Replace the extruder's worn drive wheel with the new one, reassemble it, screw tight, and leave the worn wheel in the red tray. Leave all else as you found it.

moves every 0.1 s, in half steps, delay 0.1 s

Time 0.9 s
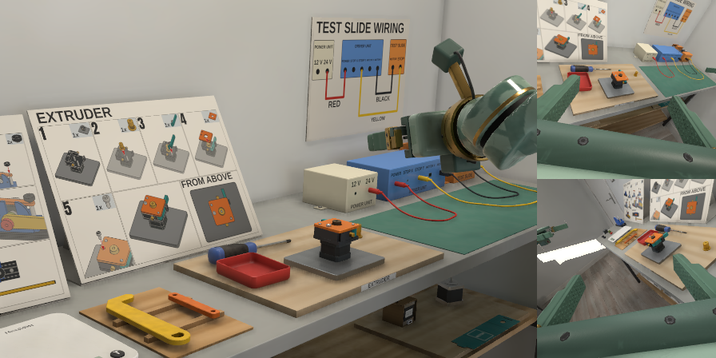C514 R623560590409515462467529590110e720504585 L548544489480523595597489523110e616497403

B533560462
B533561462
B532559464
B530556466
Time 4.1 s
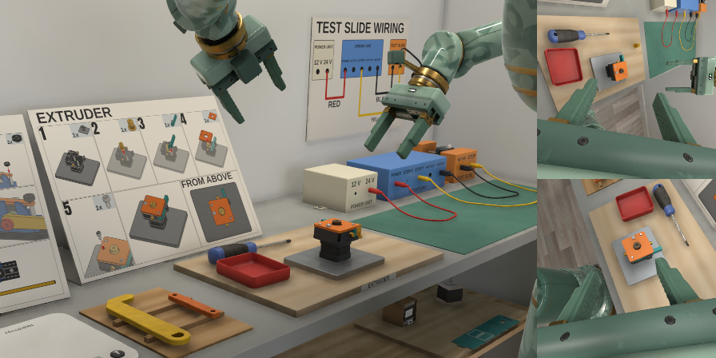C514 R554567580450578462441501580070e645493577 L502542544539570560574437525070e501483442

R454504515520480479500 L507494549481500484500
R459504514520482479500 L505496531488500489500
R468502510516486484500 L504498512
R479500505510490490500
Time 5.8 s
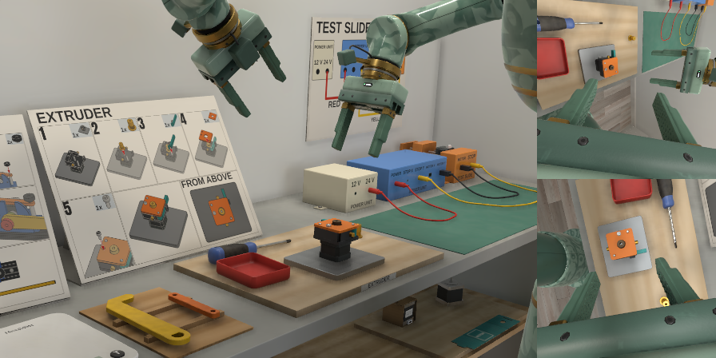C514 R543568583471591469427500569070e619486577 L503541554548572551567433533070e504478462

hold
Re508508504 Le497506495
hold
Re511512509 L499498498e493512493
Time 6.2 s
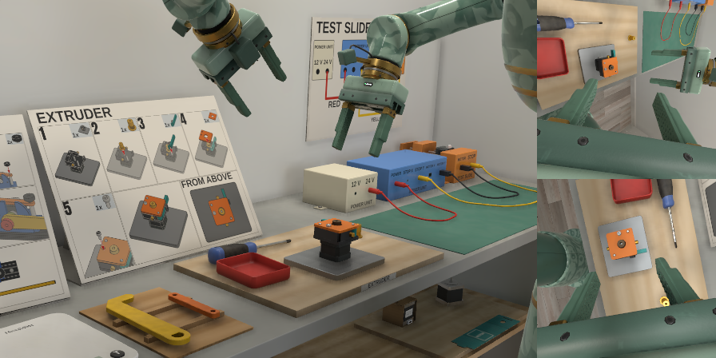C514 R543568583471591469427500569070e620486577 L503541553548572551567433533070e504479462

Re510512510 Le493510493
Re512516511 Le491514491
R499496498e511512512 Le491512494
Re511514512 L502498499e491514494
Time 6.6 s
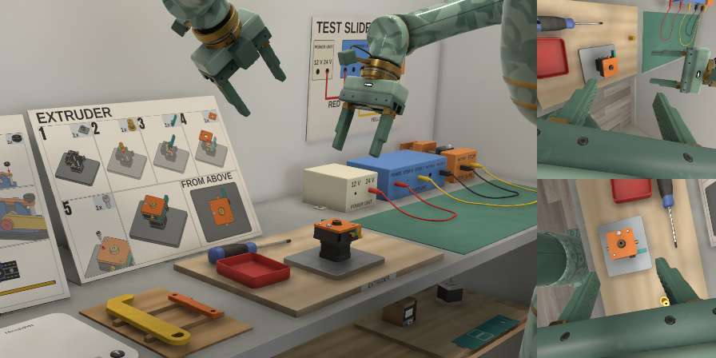C514 R543568583471591470427500569070e622489579 L503541553548572551567433533070e502481460

Re512516514 Le490516492
R500498500e512518514 Le490518492
Re512520514 Le490518492
Re512520514 L503498500500500500500e490520492
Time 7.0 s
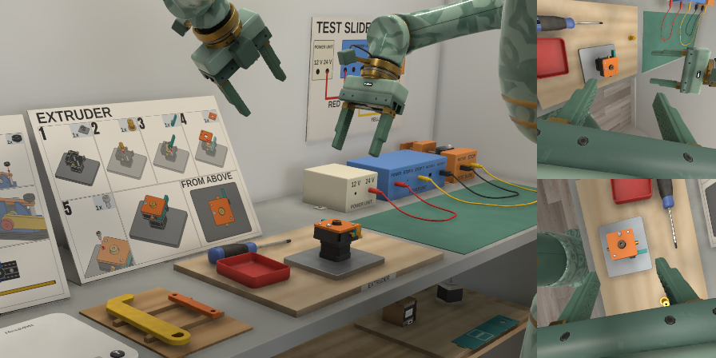C514 R543568583471591470427500569070e624492582 L503541553548572551567433533070e500485459

Re513522515 L502498499e488522494
Re511522516 Le488522494
Re511522516 Le488522494
Re511524516 Le488522494
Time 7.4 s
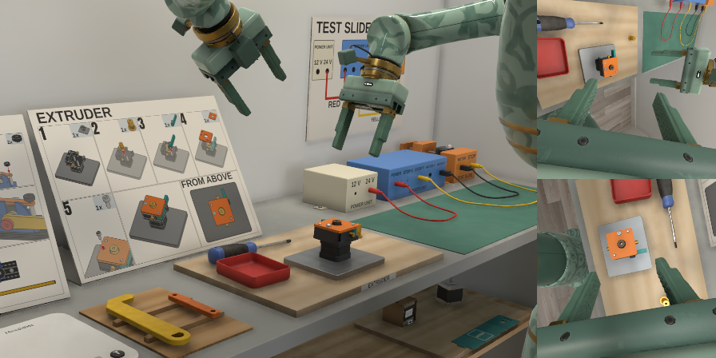C514 R543568583471591469427500569070e626497585 L503541553547572550567433533070e498489457

R502498499e511526516 Le487524495
Re511526516 Le487526495
Re509526516 Le488526496
Re508526514 Le488526496
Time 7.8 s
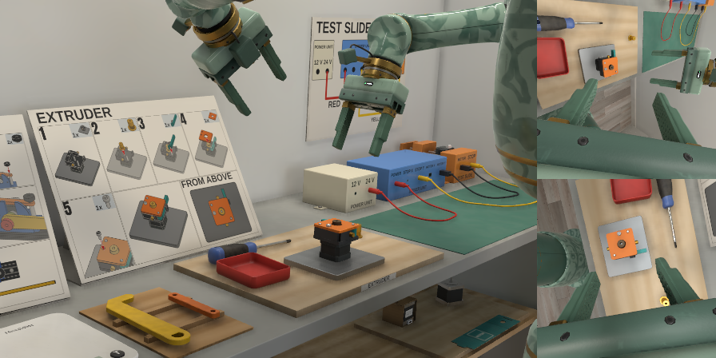C514 R543567583471591469427500569070e629502588 L503541553547572550567433533070e495494456

Re508526514 Le488526496
R502500499500500500500e506526515 Le488526496
R502498499e506526515 Le489526498
Re505526514 Le489524498
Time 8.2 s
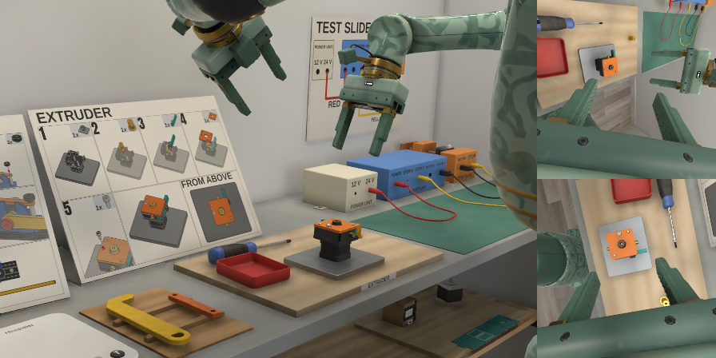C514 R543567583471591470427500569070e630508592 L503541553547572550567433533070e492499455

Re503524515 Le489524498
Re503524515 L502498499e487526499
Re503526515 Le488526501
Re502528513 Le488526501
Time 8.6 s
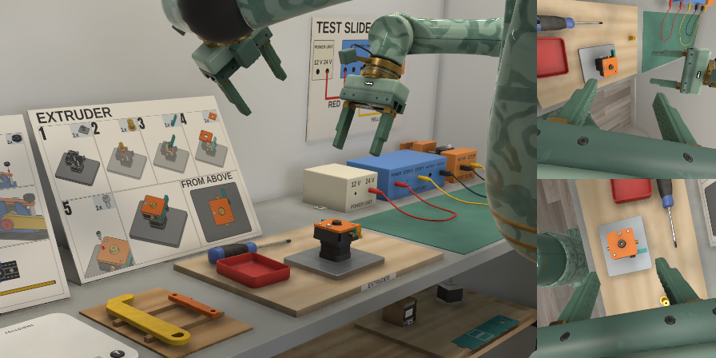C514 R543567583471591470428500569070e631513595 L503541553547572550567433533070e490505454

Re502526513 Le490526502
Re502526513 Le490526502
Re499526513 Le490524502
Re499526513 Le490524502
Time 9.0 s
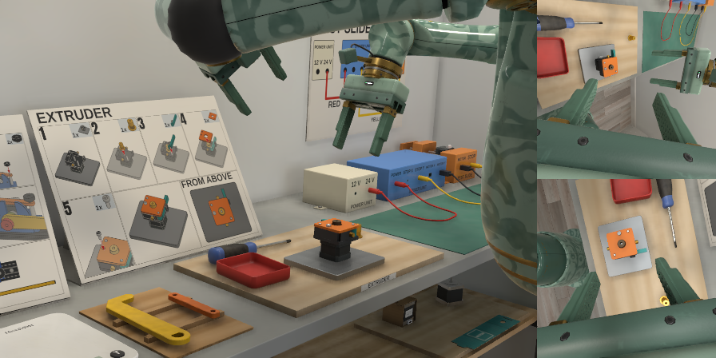C514 R543567583471591470427500569070e631518598 L503541553547572550567433533070e487510454

Re499524513 Le490524502
R502500499e499524513 Le490524502
Re499524513 Le489524505
Re498526514 Le489526505
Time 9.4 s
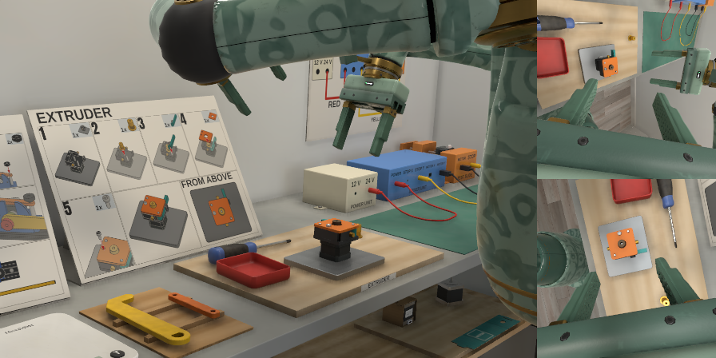C514 R543567583471591469427500569070e631523600 L503541553547572550567433533070e485515455

Re496528512 Le489526505
Re496526512 L502500499e489526505
Re496524512 Le489524505
Re495524513 Le490524507
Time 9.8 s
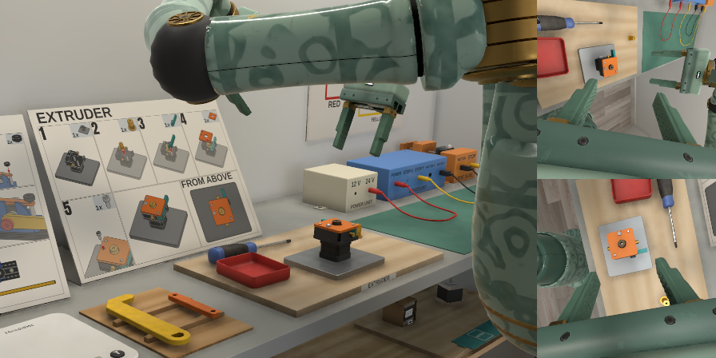C514 R543567583471591469427500569070e630529603 L503541553547572550567433533070e483520456

Re495526513 Le490524507
R500500500e495526513 Le489524508
Re494524512 L502500499e490522507
Re494520509 Le492520506
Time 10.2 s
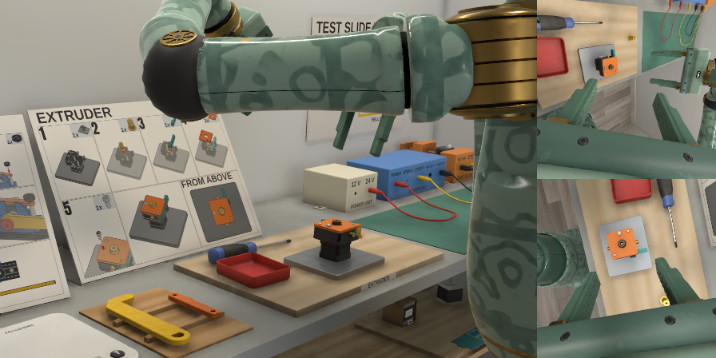C514 R543567583471591469427500569070e629534606 L503541553547572550567433533070e481525457

R502500499e496516508 Le495516506
Re496516508 Le495514506
Re496514508 Le495514506
Re496512508 Le493512505
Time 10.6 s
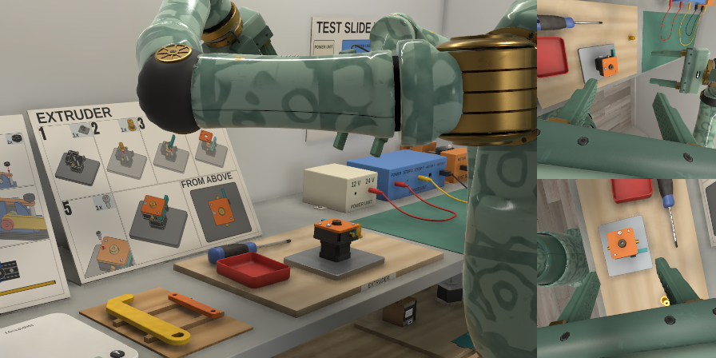C514 R543568583471591469427500569070e628538607 L503541553547572550567433533070e479529459

hold
Re496510505 L502500499e497510502
R500500497 L502500499e497510502
Le497510502
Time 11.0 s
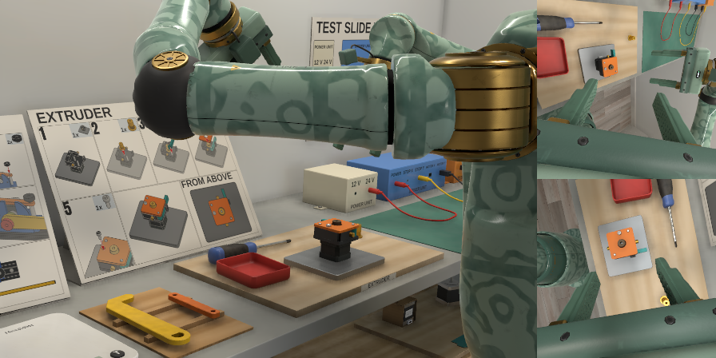C514 R543567583471591469427500569070e627540609 L503540553547572550567433533070e478530459

hold
hold
hold
hold
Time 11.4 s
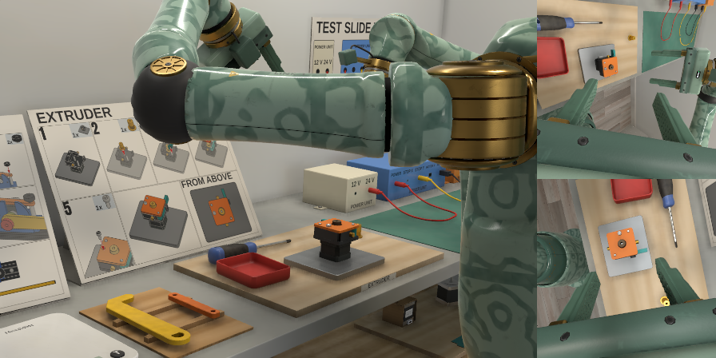C514 R543568583471591469427500569070e627541609 L503541553547572550567433533070e478532460

hold
hold
hold
R487506499
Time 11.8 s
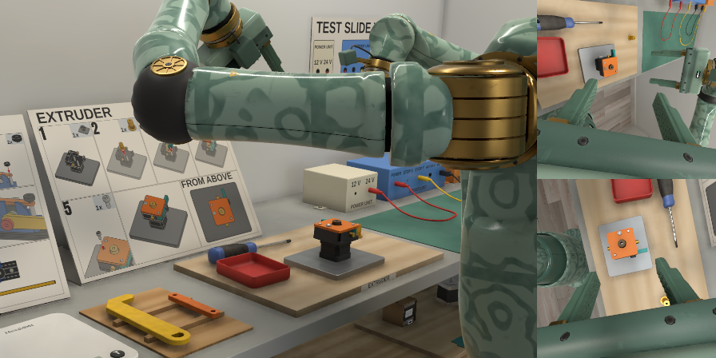C514 R543568583471591469427500569070e627541609 L503541553548572550567433533070e478532460

R470516499
R443528498
R420538497
R406546495
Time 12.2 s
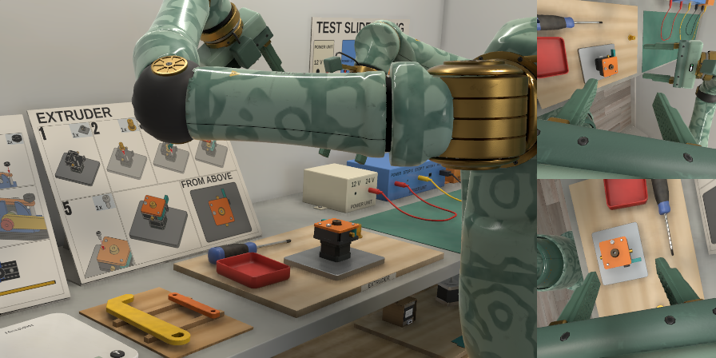C514 R534572583471591469427501569070e621542608 L503541553547572550567433533070e478532460

R402550495501500502500
R404556496
R410562497
R417568497
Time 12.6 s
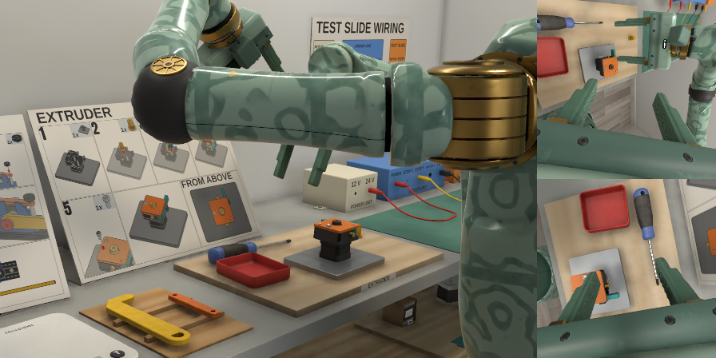C514 R515583582472591469427501568070e604545601 L503541553547572550567433533070e478532460

R427566497
R444554497
R464534498
R483516500
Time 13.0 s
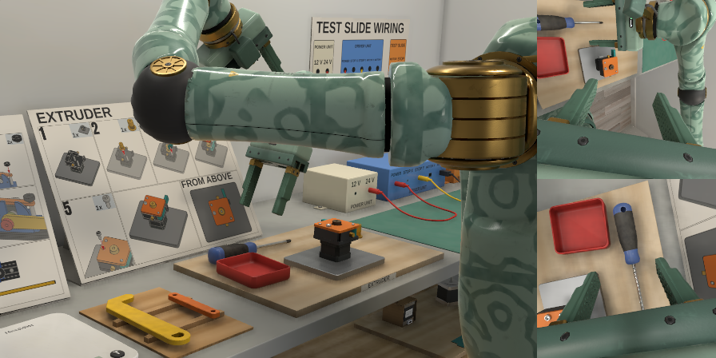C514 R501596581472591469427501568070e590548591 L503541553548572550567433533070e478532460

hold
hold
hold
hold
hold
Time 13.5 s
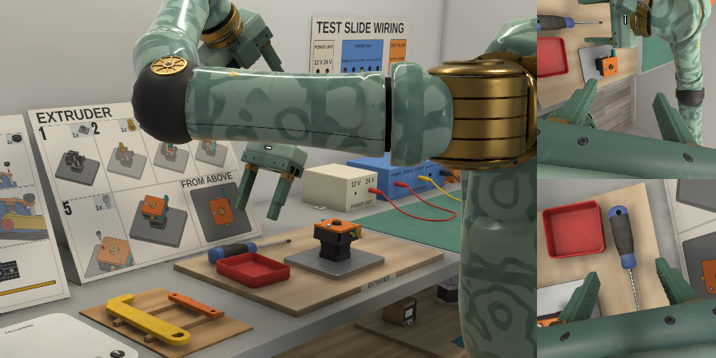C514 R500597581471591470427500569070e588549589 L503541553548572550567433533070e478532460

R500498500
hold
R500498500
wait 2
R498512497500500500478
R494528492
R492544489e491530484
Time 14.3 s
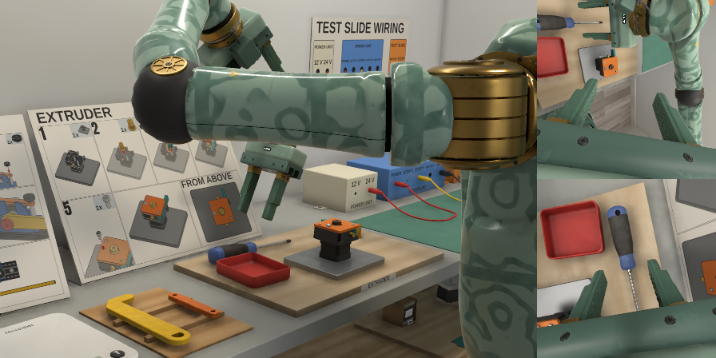C514 R499599581471591469427500569048e587549589 L503541553548572550567433533070e478532460

R490550485
R492546489
R494534492
R497530495
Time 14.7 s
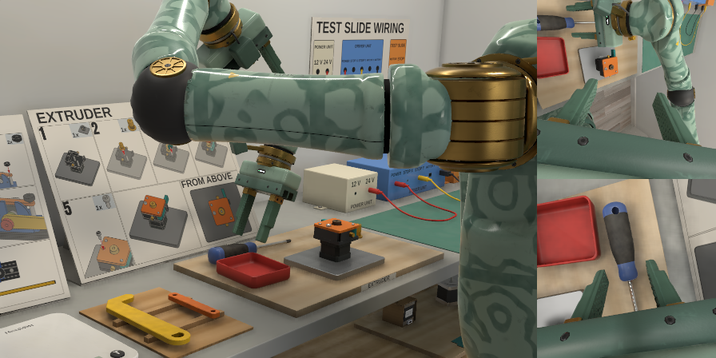C514 R497608579471591469427500569048e585554585 L503541553548572550567433533070e477532460

R497528495
R497522495
R497514495
R500508497
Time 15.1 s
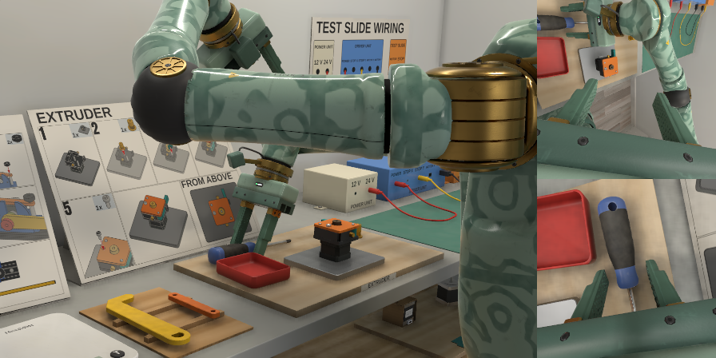C514 R496613578471591469427500569048e584557583 L503541553548572550567433533070e477532460

R502502499
hold
R500498500500500500460
R500498500500500500460
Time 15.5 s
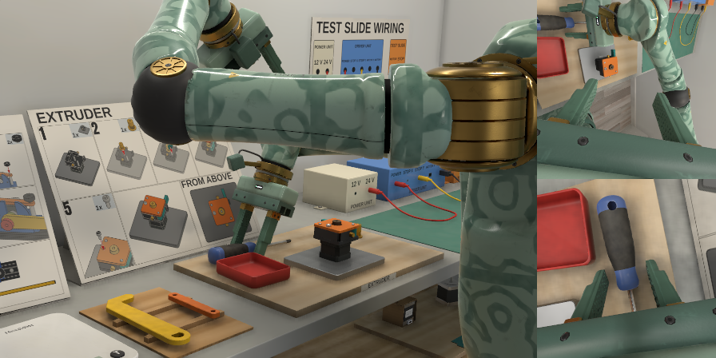C514 R496614578471591470427500569048e584557582 L503541553548572550567433533070e477532460

R502498499500500500464
hold
hold
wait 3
R500490500
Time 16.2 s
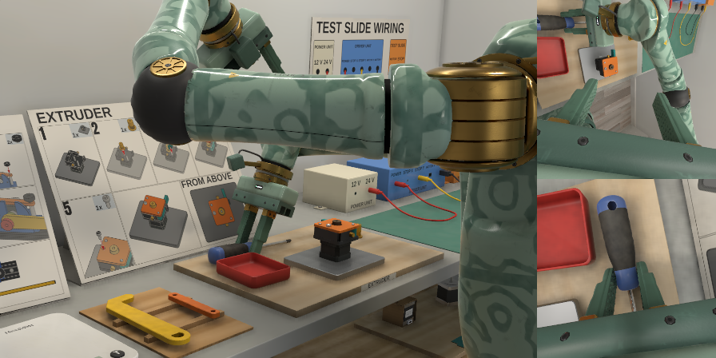C514 R496614578471591469427500569026e584557582 L503541553548572550567433533070e477532460

R502476499498500501500
R507448495497500507500
R511424492494502512500
R518404487489502520500
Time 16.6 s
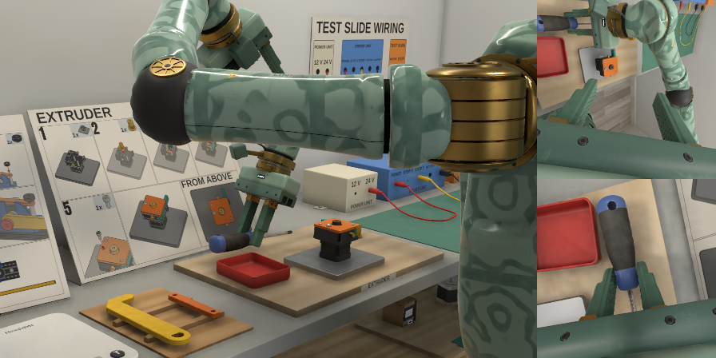C514 R497607577468589469427498569026e585556585 L503541553548572550567433533070e477532460

R522396482484504526500
R527400479482504530500
R528408478480504531500e564526529
R531420478480504531500e563538520
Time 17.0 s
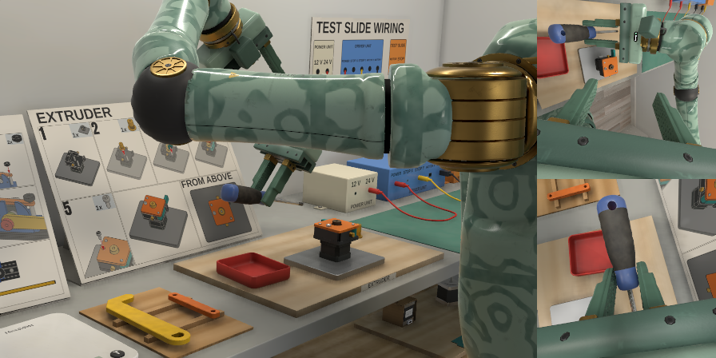C514 R502587574452578461430493572026e598556595 L503541553548572550567433533070e477532460

R531428478480504534500
R531434478481504535500
R533434477481504535500
R533436477480504534500
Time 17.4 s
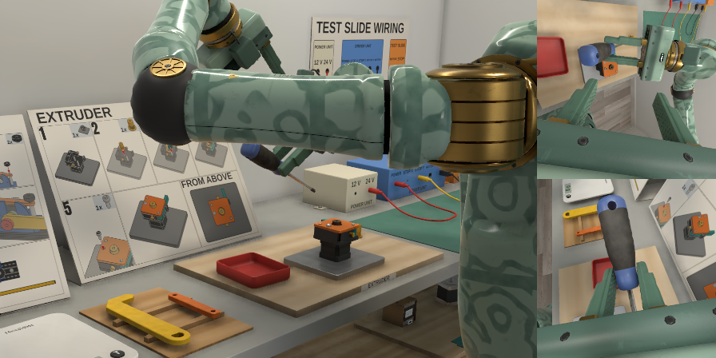C514 R508572569434559454435487575026e610564598 L503541553548572550567433533070e477532460

R530440479480504531500
R522454487486502525500
R515470490491500516500
R508486494496500508500
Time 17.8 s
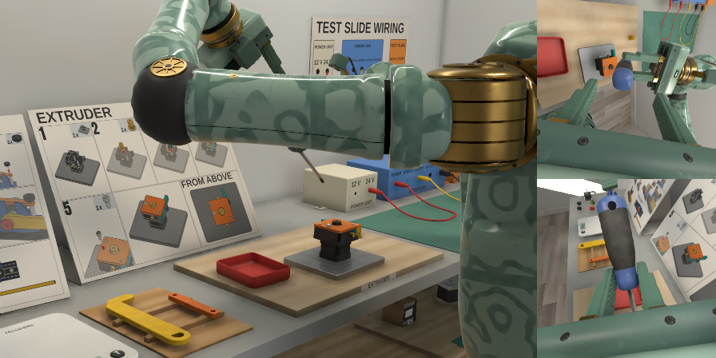C514 R514561566423539450440484578026e620572597 L503541553548572550567433533070e477532460

R502494499
hold
hold
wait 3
R500500497
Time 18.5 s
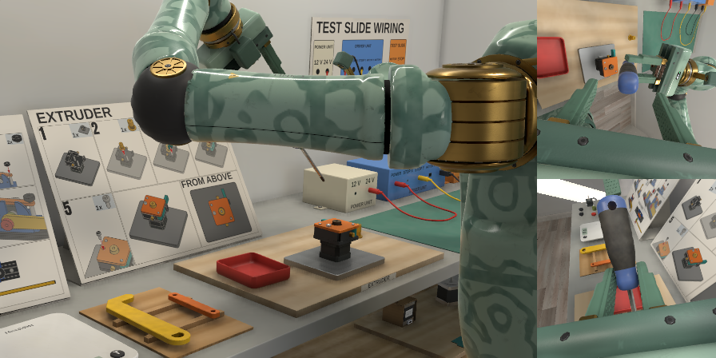C514 R514560566422537449441484579026e621573596 L503541553548572550567433533070e477532460

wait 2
R502498499
hold
L504502502500500500480
L509508506
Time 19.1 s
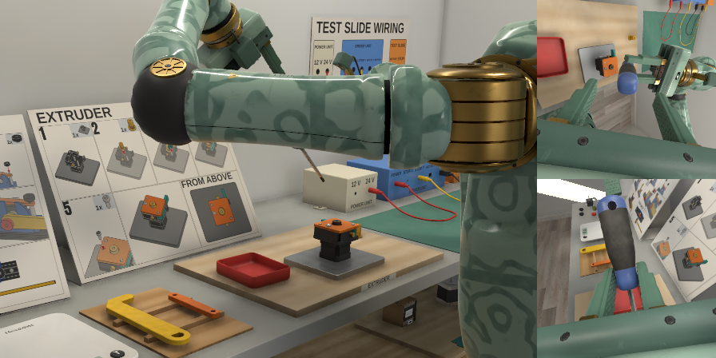C514 R514560566422537449441484579026e621573596 L503541553548572550567433533070e477532460

L515518511
L523528518500502497500
L528532522
L526532523
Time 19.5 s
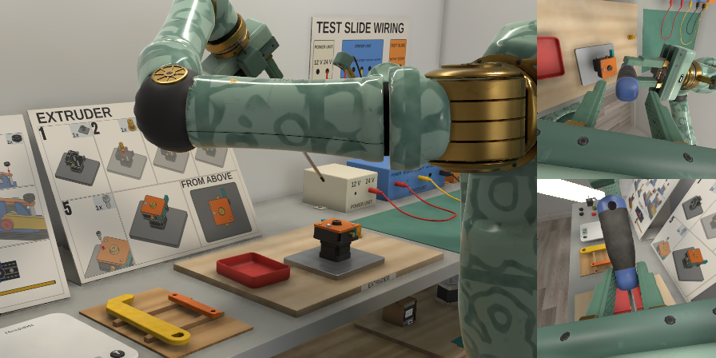C514 R514560566422537449441484579026e621573596 L506546557549572550566432533050e478534462

L522530521
L523528518
L518522515
L512516511
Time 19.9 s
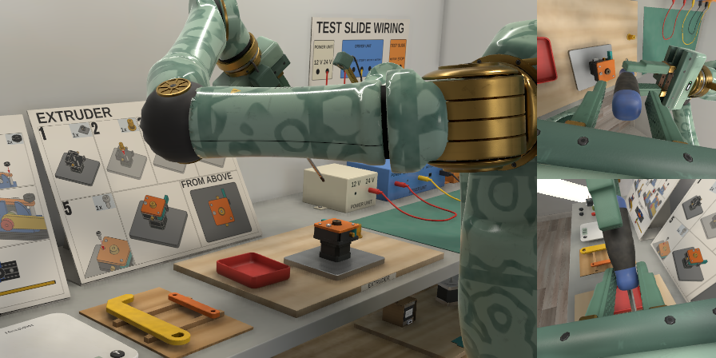C514 R514560566422537449441484579026e621573596 L511552561549572550566432533050e479538466

L506510505
hold
L502498499
L502498499500500500460
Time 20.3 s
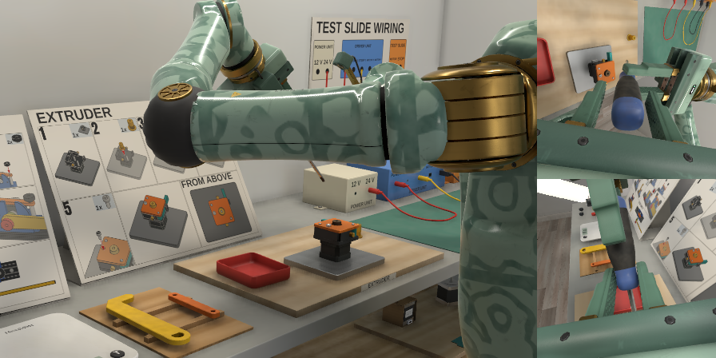C514 R514560566422537449441484579026e621573596 L512554562549572550566432532050e480540467

L502498499500500500460
L502498499500500500468
hold
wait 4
R502500499500500500529
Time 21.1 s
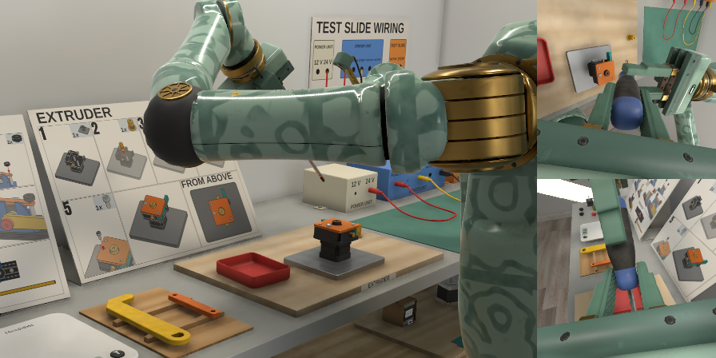C514 R514560566422537449441484579026e621573596 L512554562549572550566432533029e480539467

hold
hold
hold
R507496503
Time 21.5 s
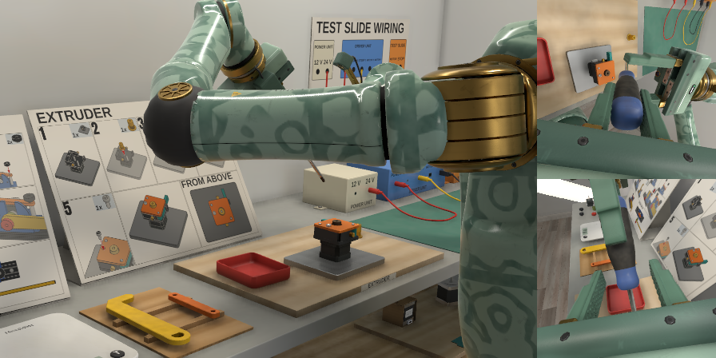C514 R514561566422537449441484579055e621573596 L512554562549572550566432533029e480539467

R517490510
R534482520
R553476531497502500500
R556480534492506496535 L503500500500500503500
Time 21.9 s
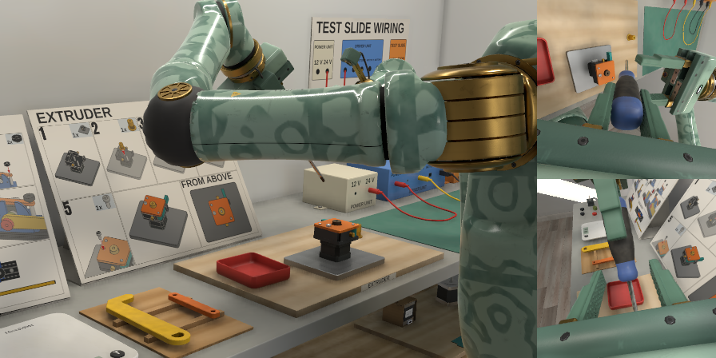C514 R519558569422537449441484579055e624572598 L512554562549572550566432533029e480539467

R544492528486510488500 L507498500496504505500
R528504519481512484500 L516498501494510512500
R518514515479516480500 L522496504489514520500
R514516510476518480500e513510494 L529496507486518525500
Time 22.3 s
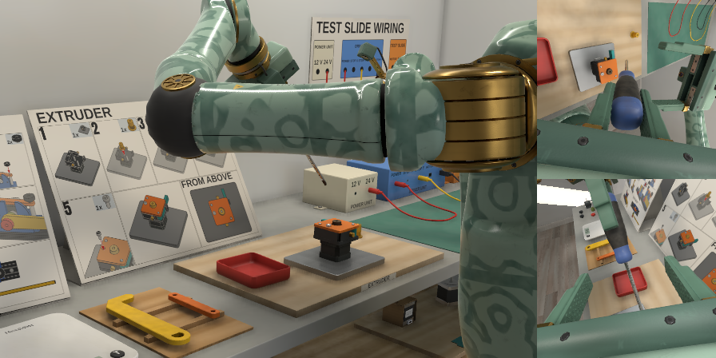C514 R527557574422539451446497584090e633571600 L514554562547576545571437532029e480537469

R513516508476518480500 L532494507485520528500
R512518506476518480500 L532494504485520528500
R511518509475518478500 L532494504485520528500
R511518509475520478500 L531494505485522528500
